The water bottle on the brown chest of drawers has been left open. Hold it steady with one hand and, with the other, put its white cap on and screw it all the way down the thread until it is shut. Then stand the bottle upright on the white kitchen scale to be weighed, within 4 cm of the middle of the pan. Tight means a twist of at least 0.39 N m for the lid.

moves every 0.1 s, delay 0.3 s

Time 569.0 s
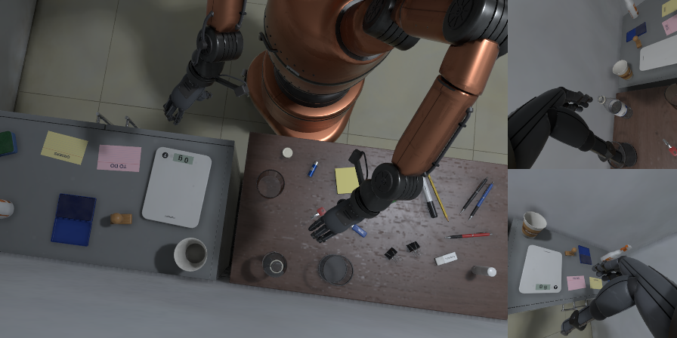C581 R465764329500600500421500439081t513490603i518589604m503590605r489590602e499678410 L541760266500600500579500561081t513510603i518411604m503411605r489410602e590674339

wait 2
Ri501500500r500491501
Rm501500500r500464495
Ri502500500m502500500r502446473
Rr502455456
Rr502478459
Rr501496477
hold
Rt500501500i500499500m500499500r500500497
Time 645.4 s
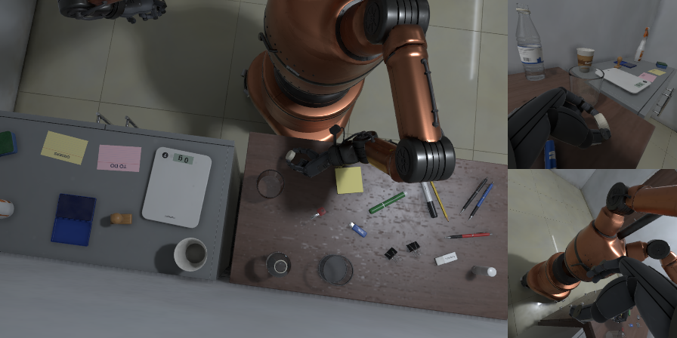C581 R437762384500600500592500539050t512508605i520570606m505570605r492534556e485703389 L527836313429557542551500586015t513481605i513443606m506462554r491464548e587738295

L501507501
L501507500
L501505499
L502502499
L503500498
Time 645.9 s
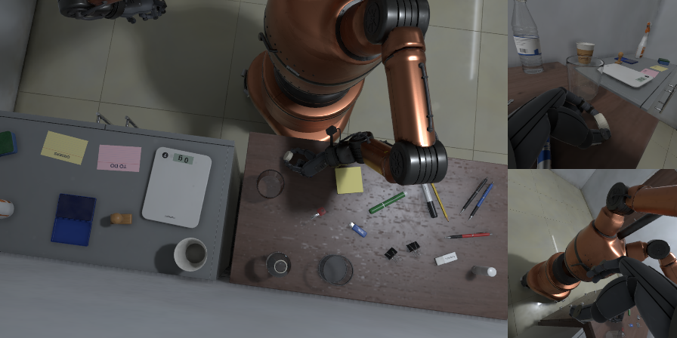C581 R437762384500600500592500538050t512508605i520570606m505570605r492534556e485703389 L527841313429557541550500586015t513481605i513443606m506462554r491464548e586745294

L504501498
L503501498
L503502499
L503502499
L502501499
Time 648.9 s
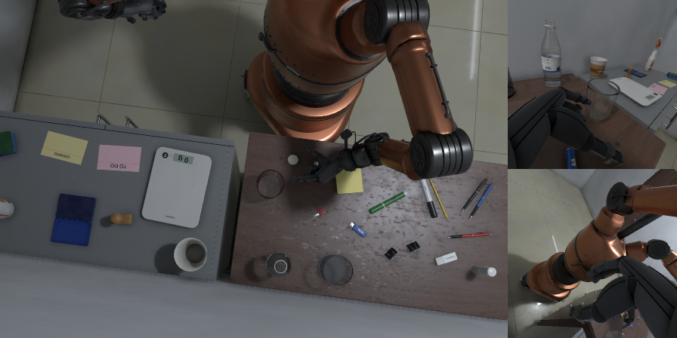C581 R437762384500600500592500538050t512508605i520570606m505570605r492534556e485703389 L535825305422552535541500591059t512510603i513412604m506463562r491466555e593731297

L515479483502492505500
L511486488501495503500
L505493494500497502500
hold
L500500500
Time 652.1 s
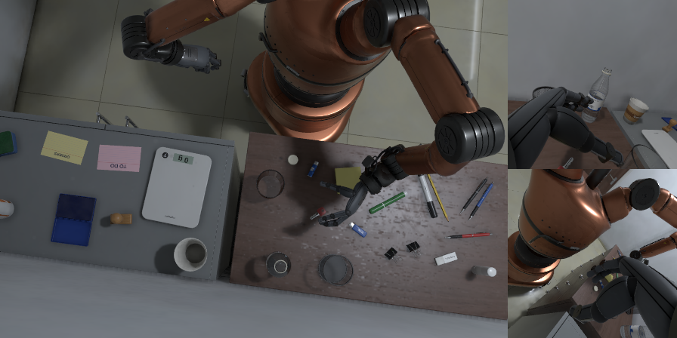C581 R469780358500600500600500499050t513508605i520570606m505570605r492534556e507703378 L545806276406535503503501600081t512511603i517414605m503410605r489410602e602718303

R537519470499513500500 L498495478499492504500
R537519470499513500500 L498494479499492503500
R537519471500513500500 L497494479500491503500
R537519471500513500500e527510495 L498495479500491503500
R537520470499513500500e528512495 L497496479500492503500
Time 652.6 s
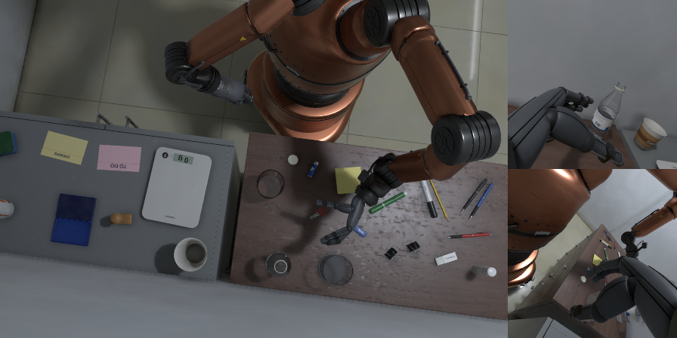C581 R490790342500600500597500474050t513508605i520570606m505570605r492534556e521706374 L543803263405529488488502599081t512511603i517414605m503410605r489410602e600719302

R537519470499513500500 L496497479500492503500
R537519470500513500500 L494498480499492503500
R537519471500513500500 L492501482499493502500
R535521472499513500500e523515498 L491505485500495502500
R532525474499511500500e521519497 L489509489500497501500
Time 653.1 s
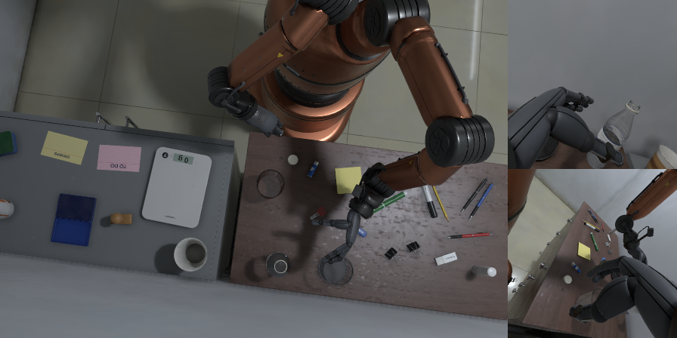C581 R510801326500600500587500451050t513508605i520570606m505570605r492534556e535711371 L542801251407524473472500596081t512511603i517414605m503410605r489410602e598720301

R526530479499509500500e515522495 L488510492
R518533485499506500500e508523494 L489510495
R510535492500504500500e502525493 L490510497
R504536497 L492508498
R501532499 L494506498
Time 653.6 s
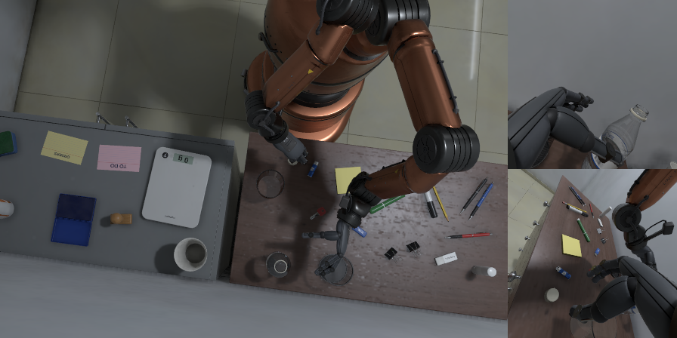C581 R527816312500600500575500434050t513508605i520570606m505570605r492534556e546720370 L536805244408521467466500594081t512511603i517414605m503410605r489410602e593726298

R499523500 L496504499
R500514501 L497502500
L499501500
L500500500
hold
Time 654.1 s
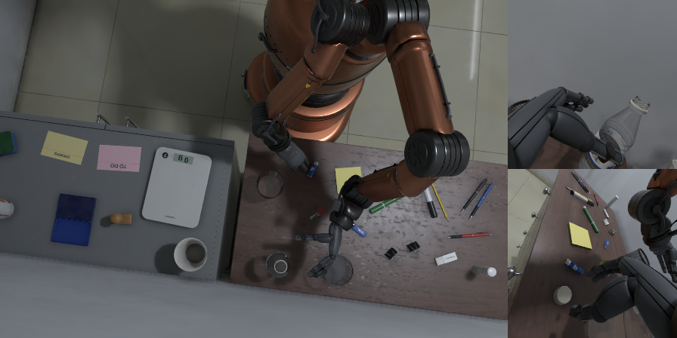C581 R529832311500600500573500432050t513508605i520570606m505570605r492534556e545732366 L533809243408521467466500594081t512511603i517414605m503410605r489410602e591731296

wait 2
R500504500 L493501498500500501500
R501508501 L486503495
R502513501 L477506492e490511497
R502515502 L472508490
R502515502 L471510490
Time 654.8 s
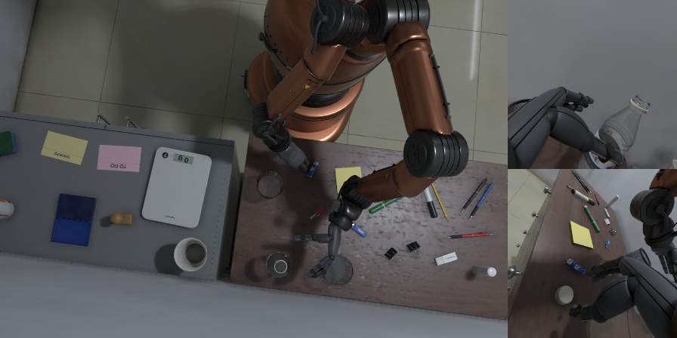C581 R529833311500600500573500432050t513508605i520570606m505570605r492534556e545734366 L531809243408521467466500594081t512511603i517414605m503410605r489410602e590731296

R502512501e501511499 L473511491
R501511500e503511500 L479510493
R500511500500499501500e499510499 L485509494
R500509500e498508499 L489508496
R500507501 L491508497
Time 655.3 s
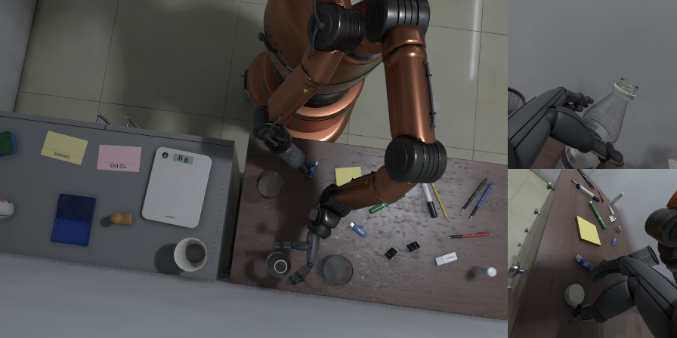C581 R530840312500600500573500432050t513508605i520570606m505570605r492534556e544739365 L518814238408521467466500594081t512511603i517414605m503410605r489410602e582739294

R500503500 L495504499
R500501500 Li501496499
L500500501i501495498
Rt500505500i500497500m500495501 Lt500491501i500498499m500505500r500505500
hold
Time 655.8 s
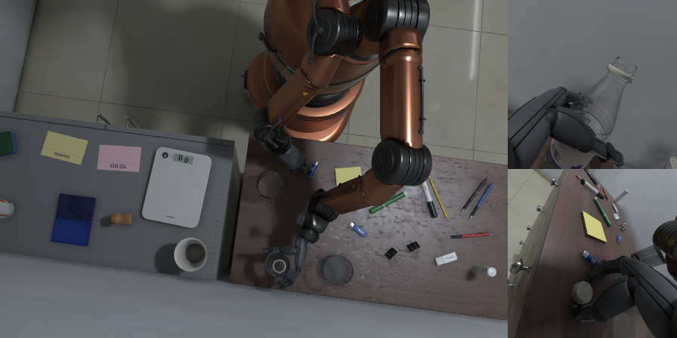C581 R530845312500600500574500433050t513508605i520570606m505570605r492534556e544743365 L512818235408521467466500594081t512511603i517414605m503410605r489410602e578745294

Ri500496500m500495500 Lt500492501m500505500
Rt500504500i500495500m500494500 Lt500499500i500499500m500505500r500504500
Rt500504500i500494500m500494500 Lt500501500m500505500r500504500
Rt500504500i500494500m500495500 Lm500505500r500504500
Rt500504500i500493500m500494500 Lm500505500r500504500
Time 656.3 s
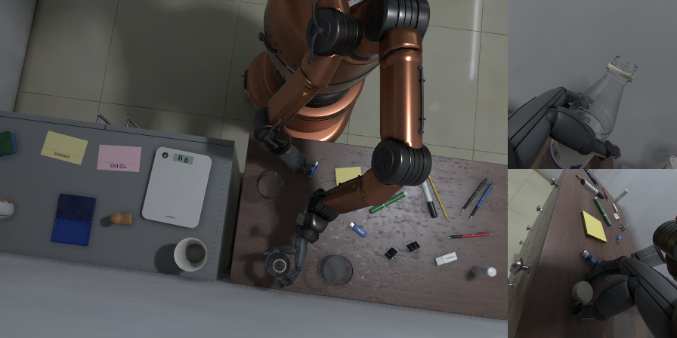C581 R530845312500600500574500433042t513512605i520568606m505566606r492534556e544743365 L512818236408521467466500594075t513503604i517414605m503415605r489415602e577745294

Rt500504500i500493500m500494500 Lm500505500r500504500
Rt500505500i500493500m500494500 Lm500505500r500504500
Rt500500499i500493500 Lm500505500r500504500
Rt500506499i499496499m500497499 Lm500505500r500504500
Rt501517496i499492497m500493497r500500498 Lm500505500r500504500
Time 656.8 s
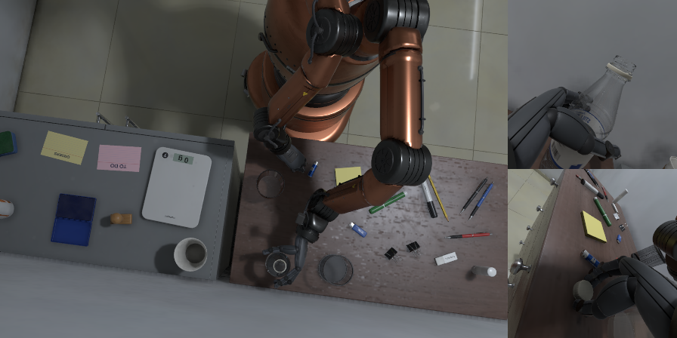C581 R530845312500600500574500433029t513517605i520558606m505558606r492534556e544743365 L512818236408521467466500594074t513504604i518413605m503422605r490420602e577745294

Rt502527492i498490496m499490495 Lm500505500r500504500
Rt503528492i498488496m499489495r500500497 Lm500505500r500505500
Rt503527491i498486495m499488495 Lm500505500
Rt503526492i498485495r500500498 Lm500505500r500505500
Rr500500498 Lt500498500m500501500r500501500
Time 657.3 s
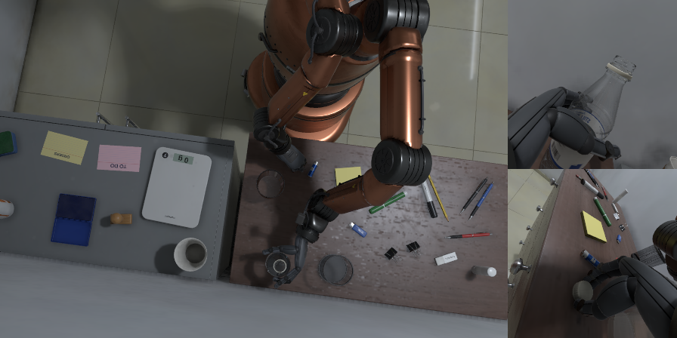C581 R530845312500600500574500433024t512518604i520556606m505554605r492534554e544743365 L512818236408521467466500594070t513504604i518413605m503430605r490426602e577745294

Rr500500498 Lt500488501i500506501m500502499r500498500
Lt501478501i500511503m500504499
Rr500500498 Lt501473500i500515503m500508498
Lt501479499m500510497
Lt500480498i500515501m500514497r500503500
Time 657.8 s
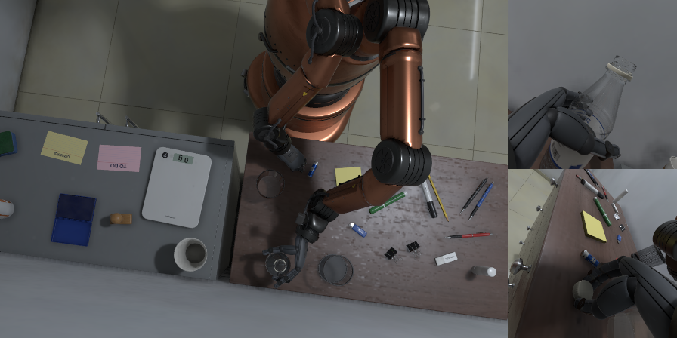C581 R530845312500600500574500433023t512519604i520556606m504554605r492534551e544743365 L512818235408521467466500594065t513502604i517414605m503433605r490430602e577745294

Rr500501498
Li500510501
Lt500482498i500505500m501514496r500504499
R500498501 L500498500
R500492501500498500500m501489495r500501499 L500493501
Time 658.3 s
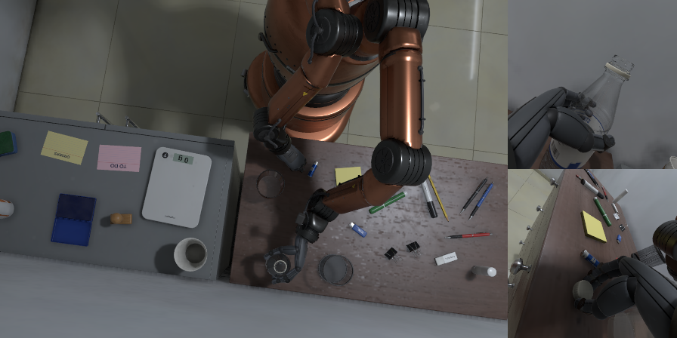C581 R530845312500600500574500433023t512519604i520556606m504554605r492534549e544743365 L512818236408521467466500594047t513490605i517426607m503434605r490430602e577745294

R500484500500495500500 L499485502
R500473501500492500500 L498474504
R499464502500489499500 L498466506
R495458505500485499500e499477503 L497459508
R490457509500483500500 L496456511
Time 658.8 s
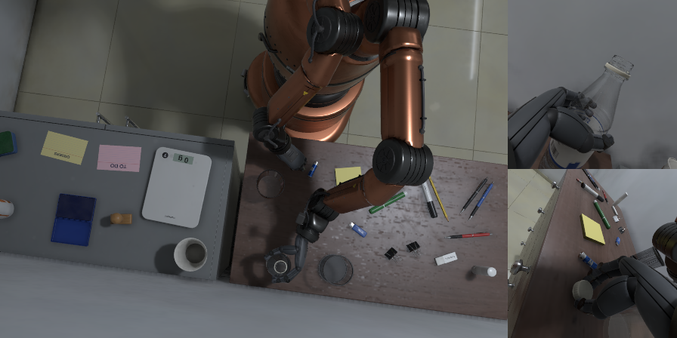C581 R530842312499600500576500435023t512519604i521555606m505554605r492535547e544741365 L512816236408521467466499594046t513489604i517427607m504435605r489431602e578742294

R484459513500482500500 L493458519500502500500e505463509
R478464517500482500500 L489464527500504500500
R474468520500482500500 L485474534500506500500
R472471522500482500500 L482484539500507500500
R471472523501482500500 L482493541500507500500
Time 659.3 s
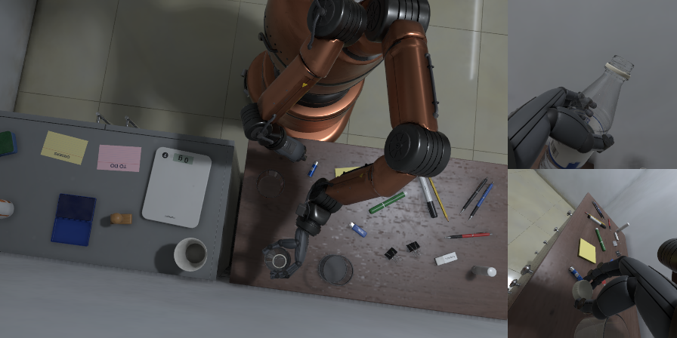C581 R526820315500600499591500459023t512519604i521555605m506554605r492536547e542728367 L509795241408521468467500594046t512489604i517427607m504435605r489431602e579723297

R470472522501482500500e485490502 L481497543499508500500e494498501
R471472521500482500500t504526491m499489496r500501500e486491502 L482499543500508500500e494502500
R472472521500482500500 L482500543500509500500
R473472520500482500500 L481499542500509500500
R474473520501482500500 L481500542500508500500
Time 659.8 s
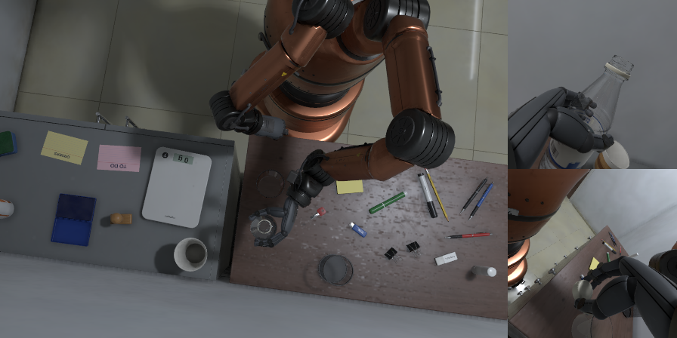C581 R511804326500600499600500491023t512519604i521555605m506554605r492536547e534720368 L500787262404521479479500598046t512489604i517427607m504435605r489431602e577715300

R475472518501482500500 L481499543500508500500
R475472517500482500500e482485508 L482499543500508500500e486506499
R476472516500482500500e482484508 L482499542500508500500e486508500
R477472515500482500500 L481500543500508500500e482508500
R478473513500483500500 L481499543500508500500e479507502
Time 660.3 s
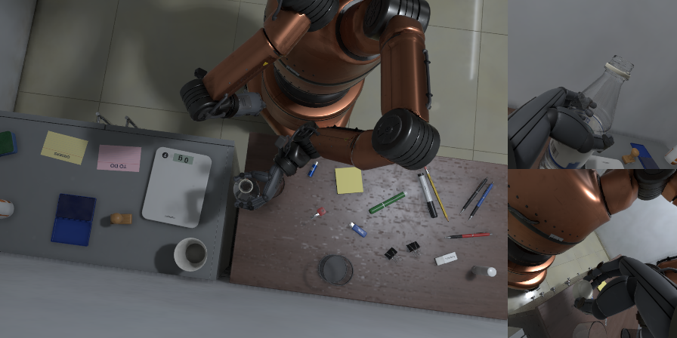C581 R496789336500600500597500526023t513519604i521556606m505554605r492536547e526713370 L489788286402521494494500600046t512489604i517427607m504435605r489431602e570716300

R478472512500483501500 L482499542500508500500e478507503
R480472512501482501500 L482499542500508500500e478508503
R481471511501482500500 L481499543500508500500e476509504
R481472510500482500500 L481500542500508500500e480515502
R480473510500482500500 L481500543500509500500e488525498
